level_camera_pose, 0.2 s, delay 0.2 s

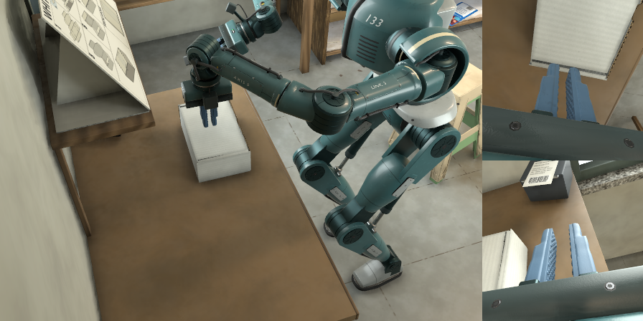R -133 1042 1359, -89 38 -24, -26 2 97, 16. L -104 1012 1062, -1 100 0, 96 0 26, 10. Base. Camera 1184, -2 74 68, 100 3 0
R467760590411538476474502597016 L474753516499600500596500526010 B500500500

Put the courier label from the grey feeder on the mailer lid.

R461762587412536470463485592016 L474753516499600500596501526010
